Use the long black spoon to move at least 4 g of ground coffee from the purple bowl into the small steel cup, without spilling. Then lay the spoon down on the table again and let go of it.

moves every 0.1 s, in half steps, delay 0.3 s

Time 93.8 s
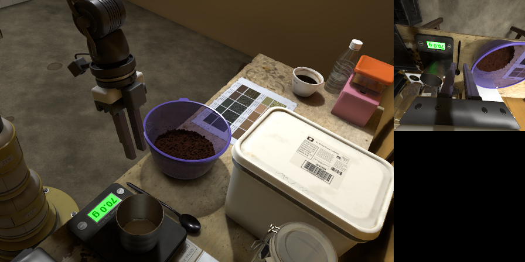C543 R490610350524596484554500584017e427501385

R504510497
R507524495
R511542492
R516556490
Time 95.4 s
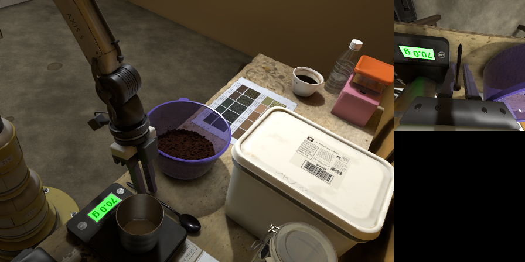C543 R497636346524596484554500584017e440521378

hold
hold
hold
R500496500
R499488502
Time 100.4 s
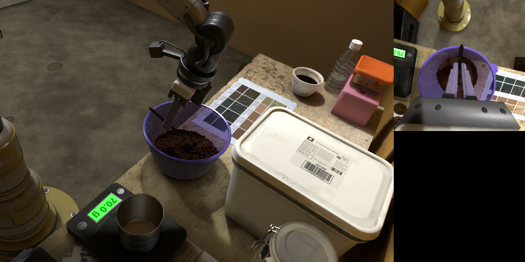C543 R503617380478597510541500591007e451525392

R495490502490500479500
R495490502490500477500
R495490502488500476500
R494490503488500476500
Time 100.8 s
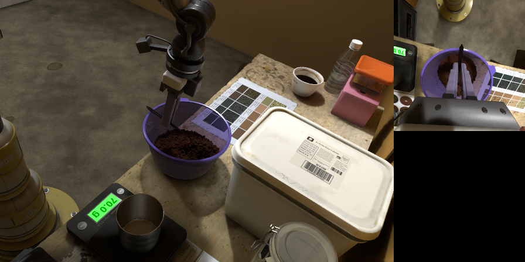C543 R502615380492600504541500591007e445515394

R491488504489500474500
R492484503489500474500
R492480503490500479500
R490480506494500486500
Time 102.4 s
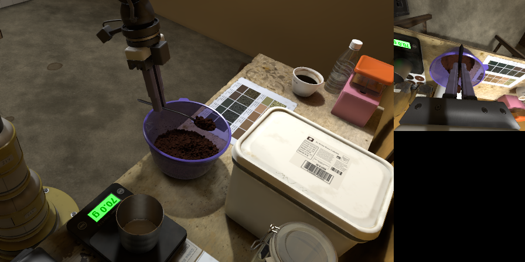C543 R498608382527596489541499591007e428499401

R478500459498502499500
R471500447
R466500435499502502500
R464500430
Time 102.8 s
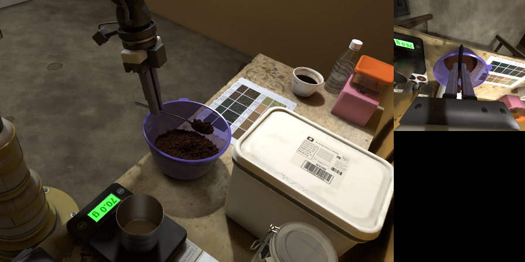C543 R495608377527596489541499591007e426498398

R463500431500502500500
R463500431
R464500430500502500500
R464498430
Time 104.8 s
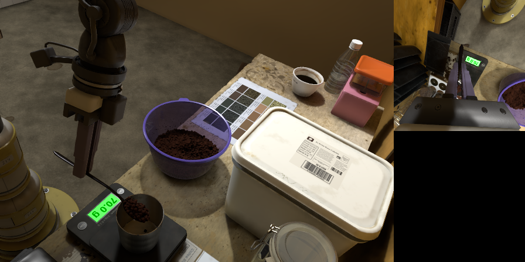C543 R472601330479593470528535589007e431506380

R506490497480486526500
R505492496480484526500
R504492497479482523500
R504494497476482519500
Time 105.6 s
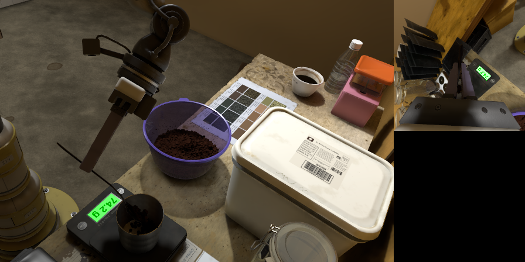C543 R474597328459566437489565575007e443515389

R503496499474480516500
R501498498474480516500
R503496499477480515500
R503496499479482514500
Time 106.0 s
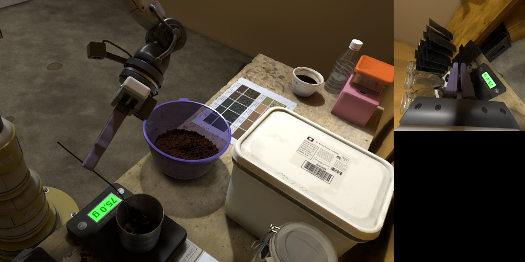C543 R474596328463547420469575558007e445518393

R503498499483486511500
R502500501489490508500
R500498500493494505500
hold
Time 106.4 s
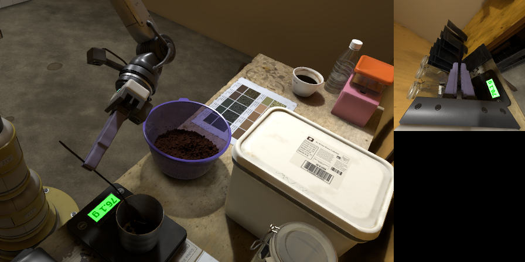C543 R475595327472528408453579539007e447522396

hold
R499500502502502496500
R501500503506506492500
R502498505513512484500
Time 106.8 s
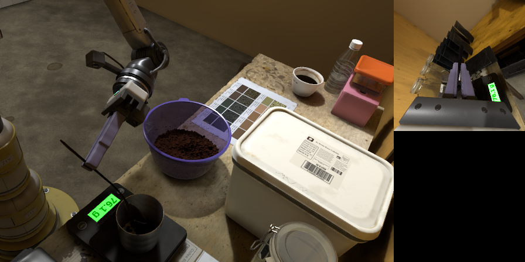C543 R475595327474523406449580533007e447523396

R501496507517516480500
R503494508518516478500
R504496509519518476500
R505496512520518474500
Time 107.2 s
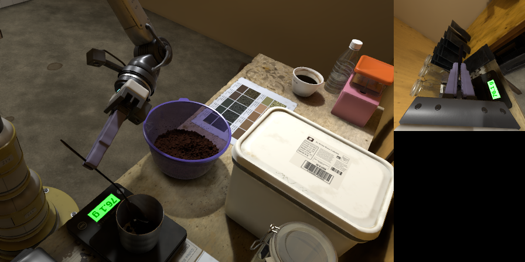C543 R475594328471532410459581542007e446519396

R505498512520516474500
R510504512520514474500
R514508512522514475500
R516512513522512475500
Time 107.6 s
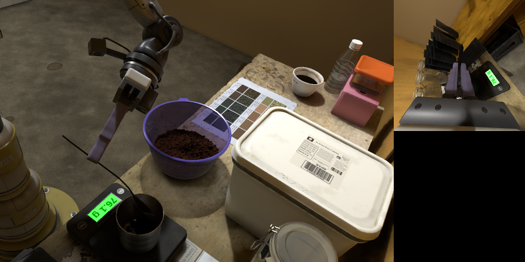C543 R476594331467550420480579558007e442514395

R518516514521510473500
R522518514521510473500
R522516514521512473500
R521516516521512473500
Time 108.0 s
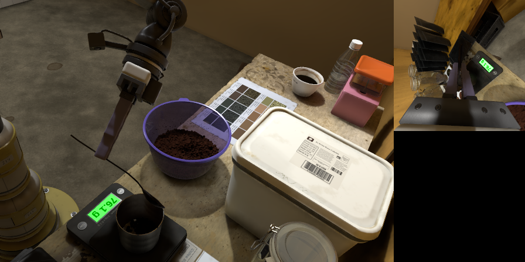C543 R479596333472568433501570571007e439510393

R523516516521510473500
R525518517521510473500
R525516517521510473500
R525516517521510473500
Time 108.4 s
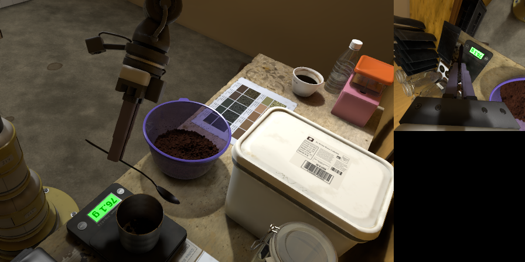C543 R484600337482583447522556580007e437508390

R527518521522510471500
R526524520521510473500
R525530517521510473500
R523548516521510473500
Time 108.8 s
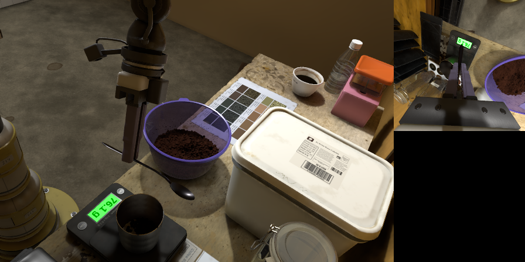C543 R490603341498593462538536585007e434506388

R519564515520510474500
R514574512518508478500
R510574507514506482500
R504574505507504490500e524534479
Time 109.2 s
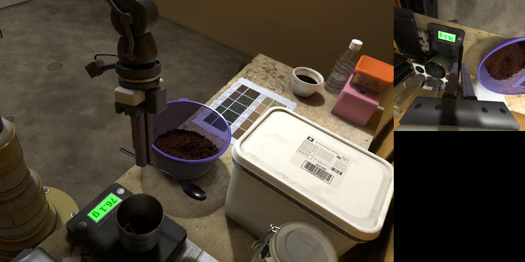C543 R495612345515596477550513586007e434509384

R501568503
R499554502
R502536501
R500520500
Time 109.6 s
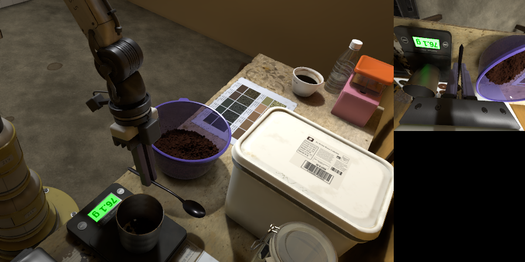C543 R497629346524596484554500584007e438517379

R500510500
hold
hold
hold
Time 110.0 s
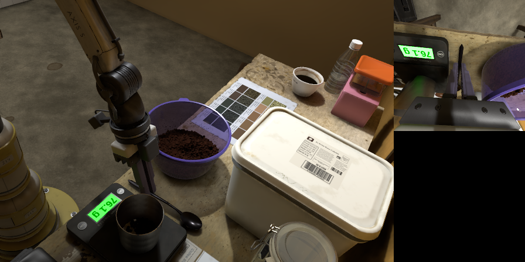C543 R497636346524596484554500584007e440520378

R500500500500500500510
R500500500500500500508
hold
hold
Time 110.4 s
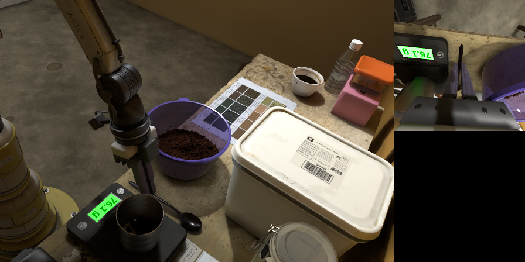C543 R497636346524596484554500584013e440520378

R500496500
R497488501
R496470503
R494450503
R487432507
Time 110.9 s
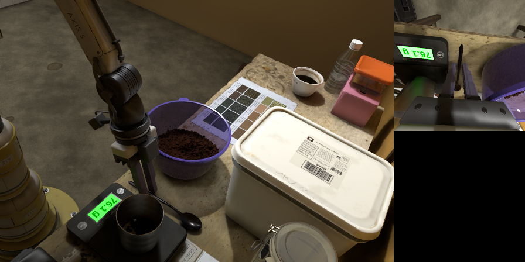C543 R497635346524596484554500584015e440519378

R479422514
R475418518500500500515
R469418520
R470420518500500500540
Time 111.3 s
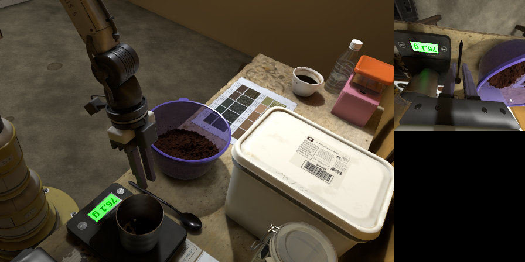C543 R495623348525596484554500584015e433509382

R474422516500500500535
R479436514502500501537
R486454511
R493474505
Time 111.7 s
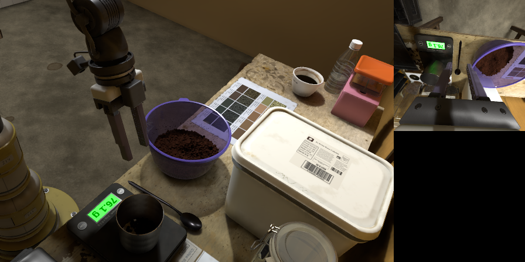C543 R488605352525595484554500584050e422496388

hold
hold
R500500500
hold
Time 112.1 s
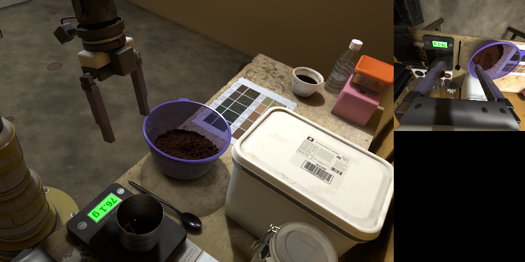C543 R486596354525596484554500584080e418493390

hold
hold
hold
hold
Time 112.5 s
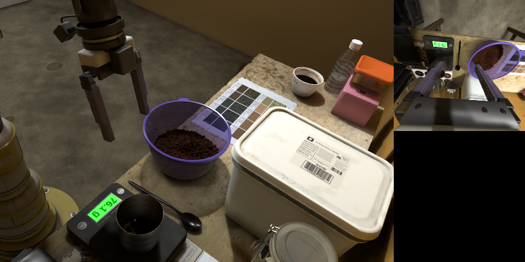C543 R486596354525596484554500584080e418493390

hold
hold
hold
hold
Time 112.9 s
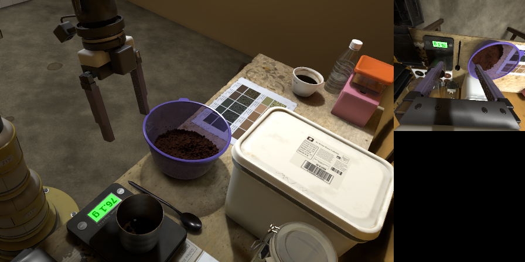C543 R486596354525596484554500584080e418493390

done
